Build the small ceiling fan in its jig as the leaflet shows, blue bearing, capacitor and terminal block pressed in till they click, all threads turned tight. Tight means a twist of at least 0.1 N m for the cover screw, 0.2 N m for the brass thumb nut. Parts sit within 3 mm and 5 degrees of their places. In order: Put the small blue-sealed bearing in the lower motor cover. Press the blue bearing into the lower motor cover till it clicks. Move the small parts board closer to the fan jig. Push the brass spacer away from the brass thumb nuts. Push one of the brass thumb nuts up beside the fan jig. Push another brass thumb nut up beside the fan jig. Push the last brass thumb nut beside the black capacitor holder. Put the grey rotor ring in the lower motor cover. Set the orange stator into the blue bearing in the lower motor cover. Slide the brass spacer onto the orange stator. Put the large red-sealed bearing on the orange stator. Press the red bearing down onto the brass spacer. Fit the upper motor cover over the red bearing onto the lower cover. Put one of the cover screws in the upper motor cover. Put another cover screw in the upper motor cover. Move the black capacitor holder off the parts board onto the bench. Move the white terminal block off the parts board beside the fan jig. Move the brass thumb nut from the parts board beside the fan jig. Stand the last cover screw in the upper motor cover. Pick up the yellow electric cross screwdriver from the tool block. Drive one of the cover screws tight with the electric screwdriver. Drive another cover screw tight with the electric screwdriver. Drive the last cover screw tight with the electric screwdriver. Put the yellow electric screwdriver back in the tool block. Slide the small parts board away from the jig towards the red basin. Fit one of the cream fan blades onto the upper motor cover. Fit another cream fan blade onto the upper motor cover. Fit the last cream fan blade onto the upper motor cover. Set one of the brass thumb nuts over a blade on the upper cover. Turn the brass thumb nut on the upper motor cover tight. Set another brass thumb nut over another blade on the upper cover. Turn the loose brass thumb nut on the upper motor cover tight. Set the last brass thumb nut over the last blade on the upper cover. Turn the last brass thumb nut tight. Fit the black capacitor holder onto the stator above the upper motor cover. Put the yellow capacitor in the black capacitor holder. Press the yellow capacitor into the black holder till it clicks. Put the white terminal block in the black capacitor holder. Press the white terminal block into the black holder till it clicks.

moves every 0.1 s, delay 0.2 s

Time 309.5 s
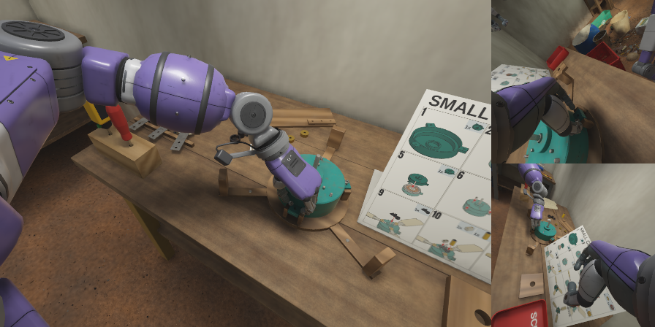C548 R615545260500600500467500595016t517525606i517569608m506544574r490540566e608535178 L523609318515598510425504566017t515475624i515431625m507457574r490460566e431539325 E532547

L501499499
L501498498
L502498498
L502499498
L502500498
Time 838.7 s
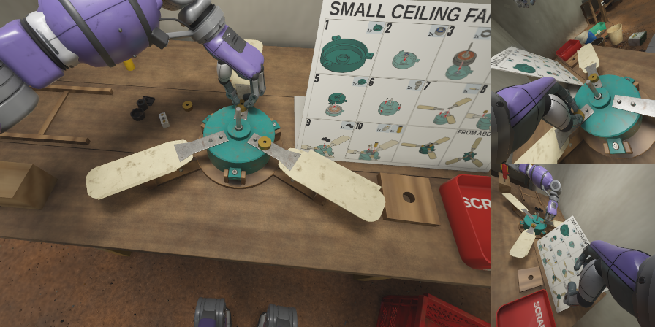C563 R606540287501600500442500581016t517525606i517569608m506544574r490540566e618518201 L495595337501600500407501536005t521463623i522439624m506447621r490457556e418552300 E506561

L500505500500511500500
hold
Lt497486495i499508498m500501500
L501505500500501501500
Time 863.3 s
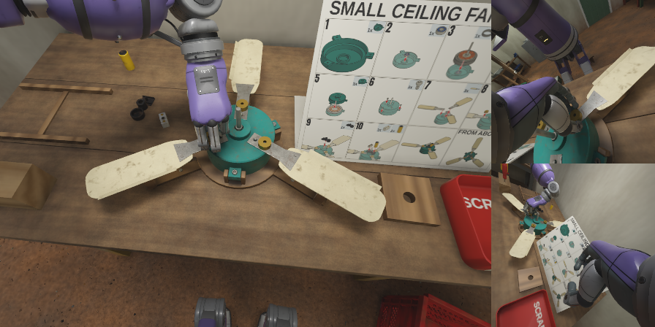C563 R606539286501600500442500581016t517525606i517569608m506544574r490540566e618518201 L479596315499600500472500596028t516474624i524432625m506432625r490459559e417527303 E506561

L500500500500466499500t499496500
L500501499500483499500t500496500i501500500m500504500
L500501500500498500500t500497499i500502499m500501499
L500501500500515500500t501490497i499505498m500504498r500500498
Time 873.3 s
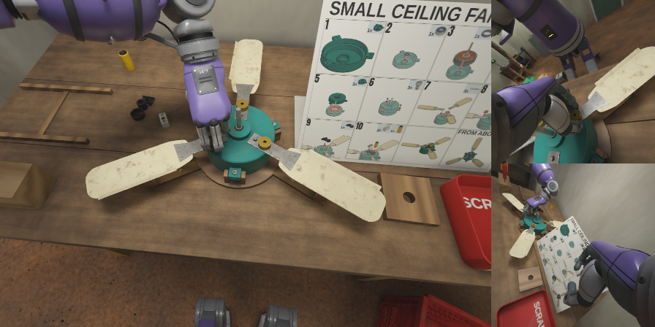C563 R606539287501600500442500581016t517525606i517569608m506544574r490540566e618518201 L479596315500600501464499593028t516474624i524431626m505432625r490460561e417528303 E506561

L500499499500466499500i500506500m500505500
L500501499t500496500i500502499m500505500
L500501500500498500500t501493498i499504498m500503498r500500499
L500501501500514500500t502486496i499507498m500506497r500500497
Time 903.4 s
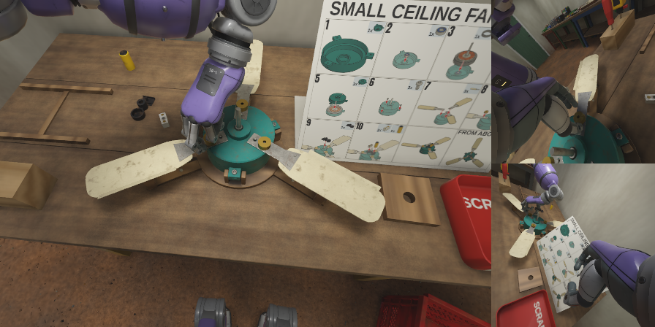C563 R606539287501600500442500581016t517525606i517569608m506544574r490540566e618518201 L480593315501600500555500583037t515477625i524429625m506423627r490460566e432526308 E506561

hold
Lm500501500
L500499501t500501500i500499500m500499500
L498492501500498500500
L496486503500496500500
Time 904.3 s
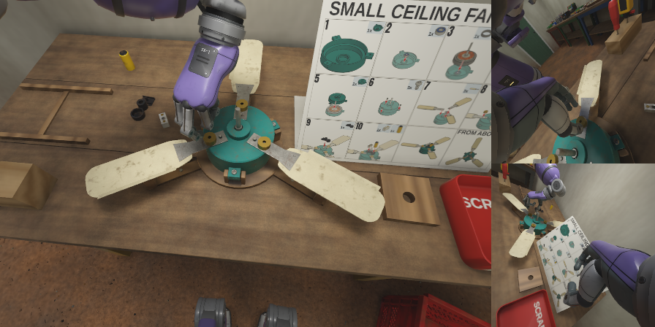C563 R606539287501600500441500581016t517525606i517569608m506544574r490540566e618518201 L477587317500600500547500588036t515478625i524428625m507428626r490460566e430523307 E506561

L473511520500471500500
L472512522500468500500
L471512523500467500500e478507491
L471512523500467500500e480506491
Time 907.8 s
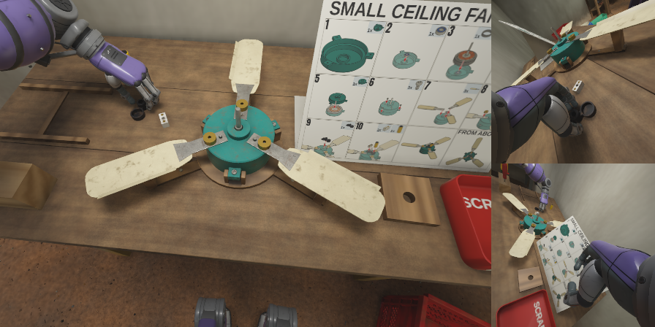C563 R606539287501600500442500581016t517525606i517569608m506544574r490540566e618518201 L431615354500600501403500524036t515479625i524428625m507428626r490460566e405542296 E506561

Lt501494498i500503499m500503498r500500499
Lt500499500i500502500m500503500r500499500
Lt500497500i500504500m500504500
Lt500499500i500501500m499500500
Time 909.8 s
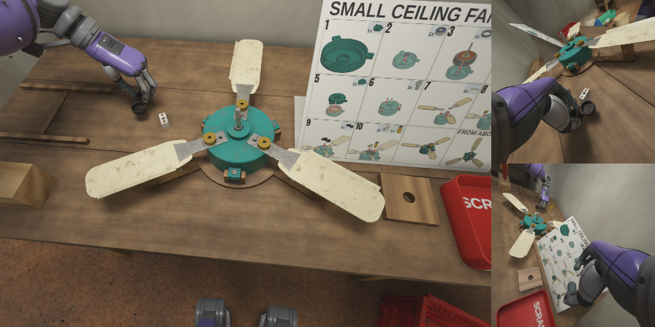C563 R606539287501600500441500581016t517525606i517569608m506544574r490540566e618518201 L435607353500600501401500514013t515467624i524438626m506440625r490458556e400536293 E506561

L539473478500470499500e477475476
L540473478500469499500
L538474479499470499500
L536476481499473499500
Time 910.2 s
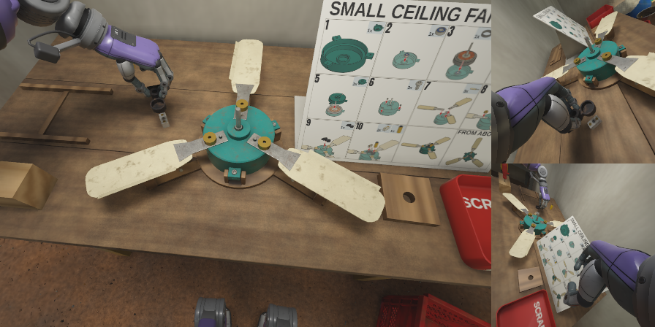C563 R606539287501600500441500581016t517525606i517569608m506544574r490540566e618518201 L449596345499600501403499475013t515467624i524438626m506440625r490457556e388527283 E506561

L533478482500475498500
L532479482500476499500e504485502
L532478482499475499500e507495507
L534476483499472499500e513497514
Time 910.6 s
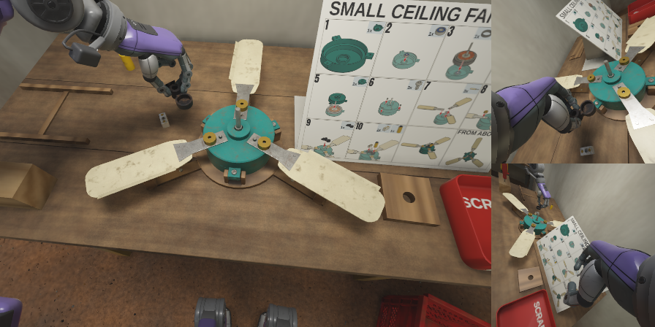C563 R606540287501600500441500581016t517525606i517569608m506544574r490540566e618518201 L463587336500600501419501441013t515467624i524438626m506440625r490457556e387517280 E506561

L536475482500470499500e522488521
L540471481501468499500
L539472480501469499500
L536478481500472499500
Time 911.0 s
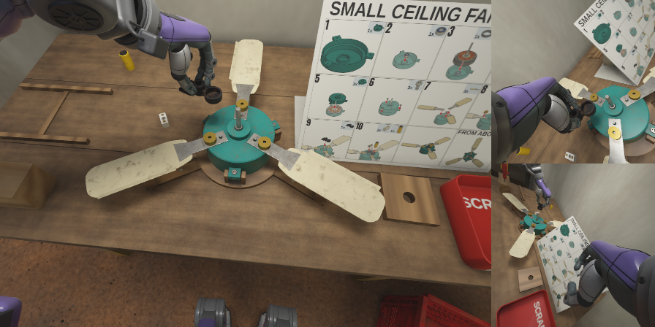C563 R606539287501600500442500581016t517525606i517569608m506544574r490540566e618518201 L478576328500600501449501414013t515467624i524438626m506440625r490457556e392513285 E506561

L529495485500477500500
L520511490500483500500
L511520495499491500500e525505514
L504520498499496500500e512507508
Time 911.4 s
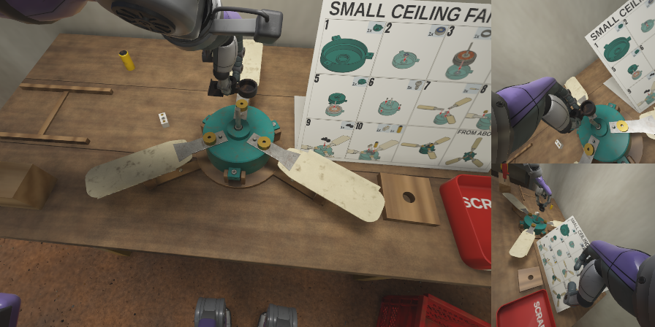C563 R606539287501600500442500581016t517525606i517569608m506544574r490540566e618518201 L491571321500600502483502402013t515467624i524438626m506440625r490457556e410505297 E506561

L500512499t502488496i498508497m500504499r500499500e504505503
Le500503501
hold
hold
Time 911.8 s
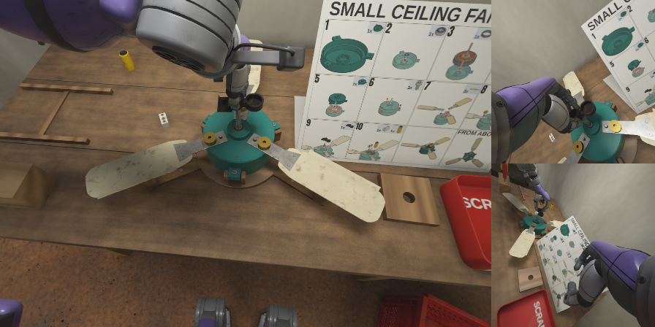C563 R606540287501600500442500581016t517525606i517569608m506544574r490540566e618518201 L493577320500600501489501401014t515467624i524438625m507439625r490457556e417508301 E506561

hold
hold
hold
L500502501501503500500
L500504501501506501500
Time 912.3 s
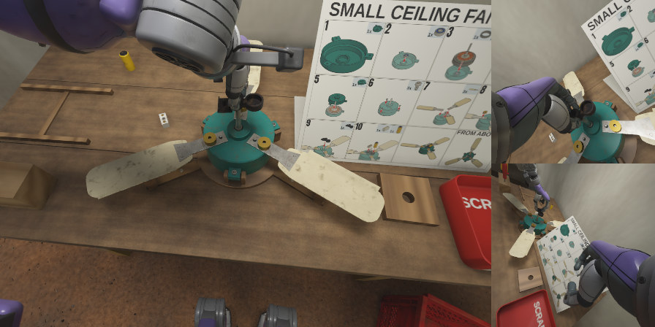C563 R606540287501600500441500581016t517525606i517569608m506544574r490540566e618518201 L493577320500600501488501401014t515467624i524438625m507440625r490456556e417508301 E506561

L500506501501508501500
L500507501501507501500
L500509501
L500512500
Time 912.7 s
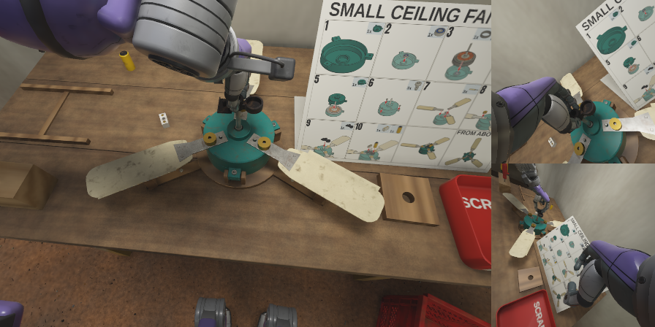C563 R606540287501600500442500581016t517525606i517569608m506544574r490540566e618518201 L493579321499600502480502402014t515467624i524438625m507440625r490456556e416509300 E506561

L500517500
L500523500e504513505
L500523500e504511504
L500521500
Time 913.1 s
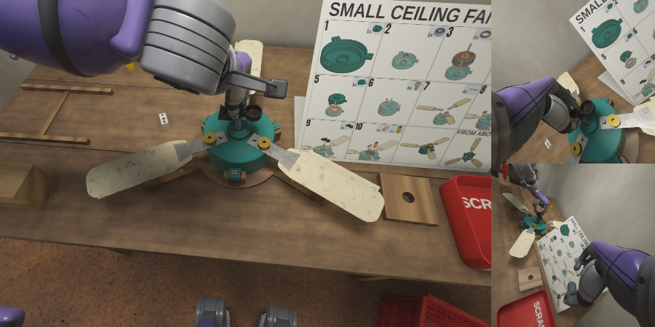C563 R606540287501600500442500581016t517525606i517569608m506544574r490540566e618518201 L493585321499600502478502402014t515467624i524438625m507440625r490456556e416513301 E506561

L500514500
L500509500
L500505500
hold
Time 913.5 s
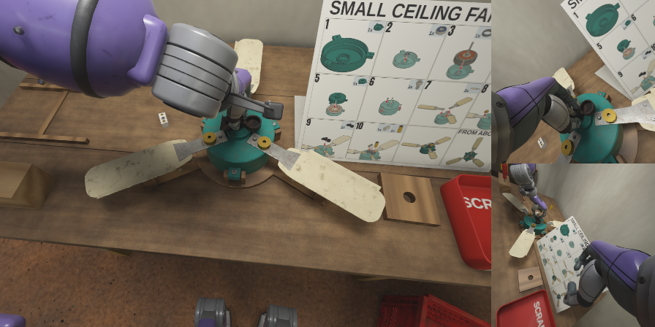C563 R606539286501600500442500581016t517525606i517569608m506544574r490540566e618518201 L493592321499600502478502402014t515467624i524438625m507440625r490456556e417517302 E506561

hold
L500501500500501500500t501494498i499504499m500502499
Lt500499500i500501500m500501500
Lt500501500i500499500m500499500
Lt500501500i500498500m500498500
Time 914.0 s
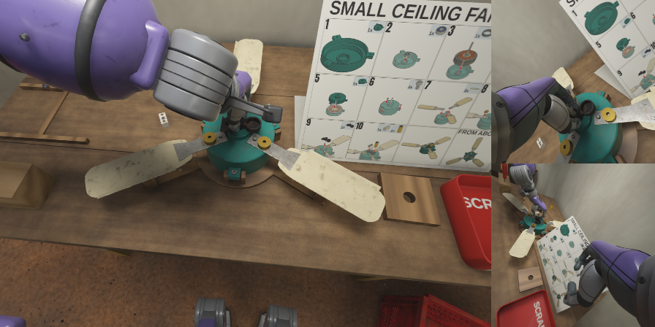C563 R606539286501600500441500581016t517525606i517569608m506544574r490540566e618518201 L493593321499600503478502403014t515468624i524438625m507440625r490456556e417518303 E506561

Lt500502500i500497500m500497500
Lt500502500i500497500m500496500
Lt500508500i500493500m500489501r500502504
Lt500507500m500488501r500503506
Lm500489500r500503507
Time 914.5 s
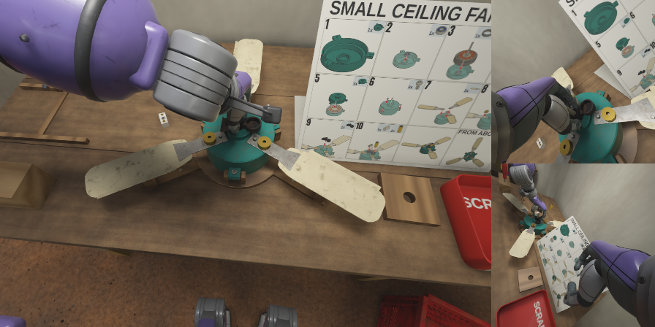C563 R606539286501600500441500581016t517525606i517569608m506544574r490540566e618518201 L493593321499600503478502403020t515471624i524435625m507437625r490456556e417518303 E506561

Lm500498500r500501505
L500496500m500502500r500500504
L500490500
L500482500m500502500r500500502
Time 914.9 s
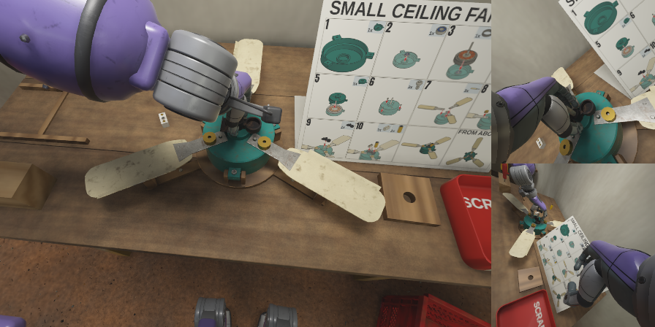C563 R606539286501600500442500581016t517525606i517569608m506544574r490540566e618518201 L493593321499600503478502403035t515477624i524429625m507425625r490460563e417518303 E506561

L500476500e497482495
L500477500
L500481500
L500488500
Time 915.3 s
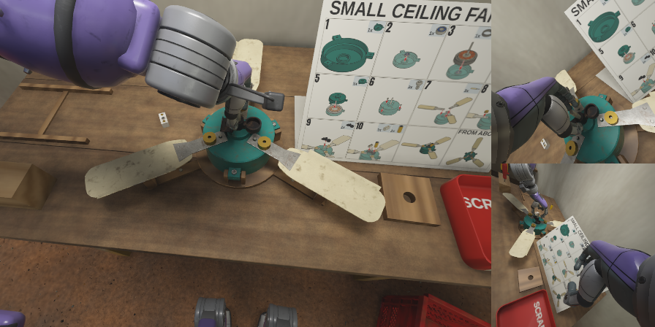C563 R606539287501600500441500581016t517525606i517569608m506544574r490540566e618518201 L493586321499600503478502403034t515478624i524429625m507428625r490460566e416514301 E506561

hold
hold
hold
L497492503500499500500t500504500i500496500m500496500
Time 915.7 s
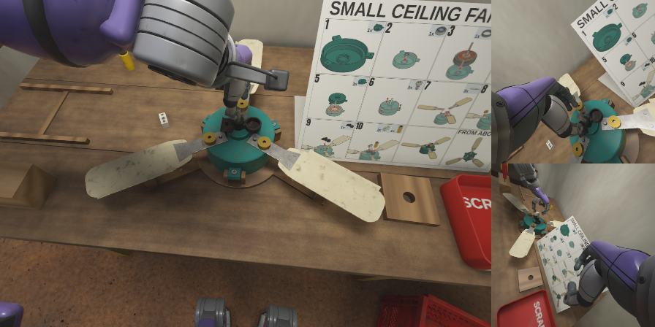C563 R606539287501600500441500581016t517525606i517569608m506544574r490540566e618518201 L493581321499600503478502403034t515478624i524429625m507428625r490460566e415510300 E506561

L491486507
L480491518500497500500
L469503527499496500500e473503486
L461510534499495499500e472508484
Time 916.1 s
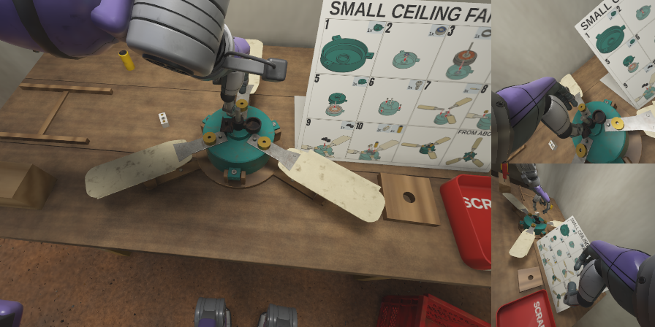C563 R606539287501600500441500581016t517525606i517569608m506544574r490540566e618518201 L491578322499600503479502402040t515480624i524426625m507426625r490460566e413509299 E506561

L459511536500494499500
L459512536500494500500
L459513536500494500500
L460511535500495500500e485507489
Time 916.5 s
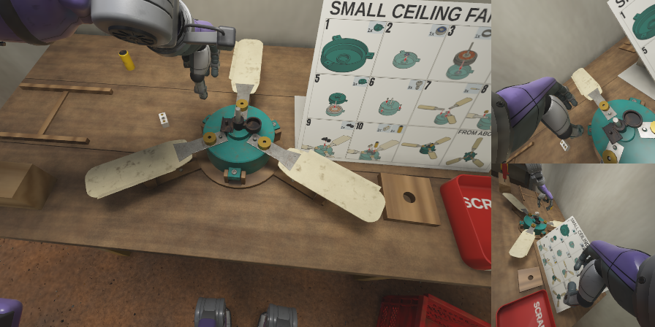C563 R606539286501600500442500581016t517525606i517569608m506544574r490540566e618518201 L477580335500600502485502401042t515481624i524425625m507425625r490460566e402512293 E506561

L459511535500495500500e488507491
L460511536500494500500e491508494
L459512536500494500500e495508496
L460512536501494500500e498505498
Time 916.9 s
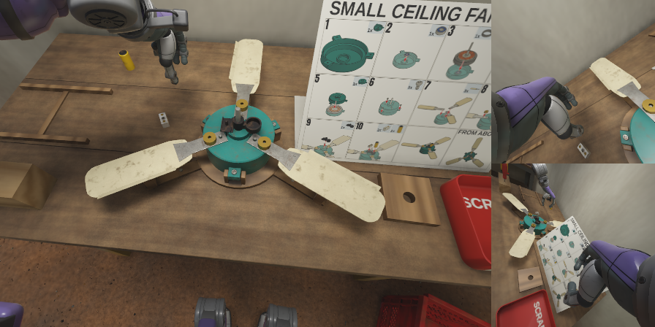C563 R606539287501600500442500581016t517525606i517569608m506544574r490540566e618518201 L461585350500600501493501400042t515481624i524425625m507424625r490460566e396515289 E506561

L460511535501494500500
L460511535500495500500
L460511535500495500500
L460512535500494500500
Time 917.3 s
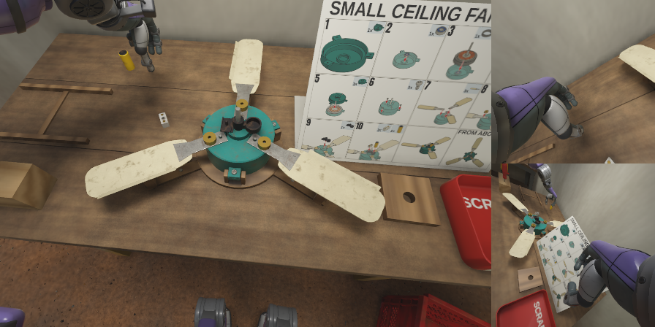C563 R606539287501600500442500581016t517525606i517569608m506544574r490540566e618518201 L444590365500600501502501400042t515481624i524425625m507424625r490460566e394519288 E506561

L460512536500494500500
L462511535500495500500e516512514
L464510532501495500500e518511515
L473507524501496500500
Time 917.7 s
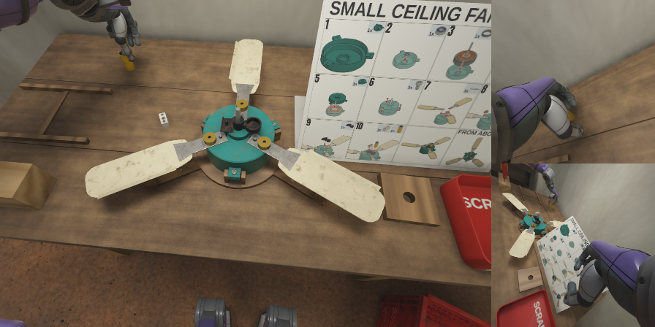C563 R606539287501600500442500581016t517525606i517569608m506544574r490540566e618518201 L427595380500600500509500400042t515481624i524425625m507424625r490460566e398523292 E506561

L481505517501497500500
L491503509
hold
hold
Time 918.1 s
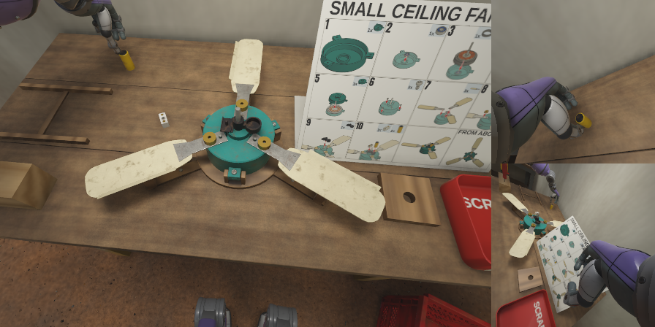C563 R606539286501600500442500581016t517525606i517569608m506544574r490540566e618518201 L415598391501600500515500401042t515481624i524425625m507424625r490460566e404528297 E506561

hold
hold
hold
hold
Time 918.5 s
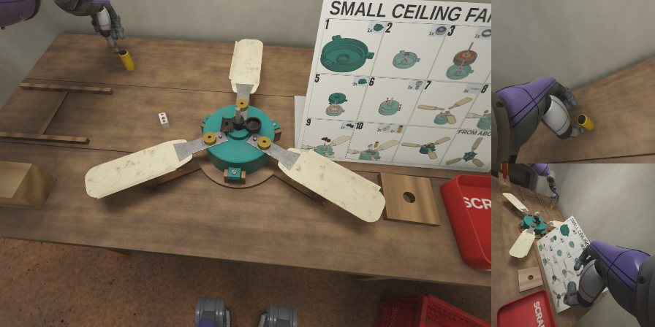C563 R606539287501600500442500581016t517525606i517569608m506544574r490540566e618518201 L415599392500600500515500401042t515481624i524425625m507424625r490460566e405529297 E506561

L500507501
L500515501
L501520501
L501518501
L500514500
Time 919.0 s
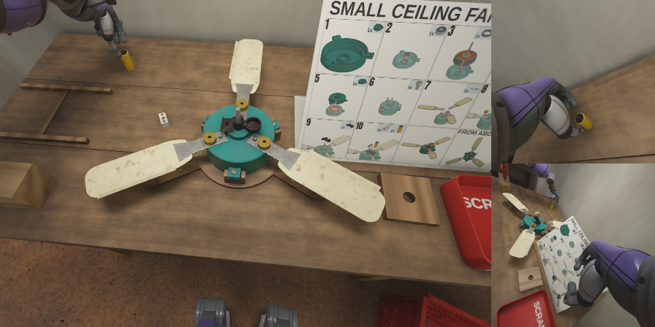C563 R606539287501600500441500581016t517525606i517569608m506544574r490540566e618518201 L415603392500600500515500401042t515481624i524425625m507424625r490460566e406530297 E506561

L500510500
L500506500
hold
hold
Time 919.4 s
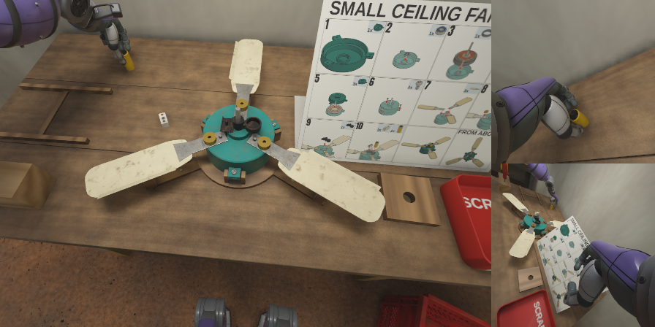C563 R606539287501600500441500581016t517525606i517569608m506544574r490540566e618518201 L415608392500600500515500401042t515481624i524425625m507424625r490460566e407534298 E506561

Lt500497500i500503500m500503500
Lt500491500i500509500m500508500
Lt500488500i500512500m500512500
Lt500489500i500511500m500512500
Lt500497500i500506500m500505500
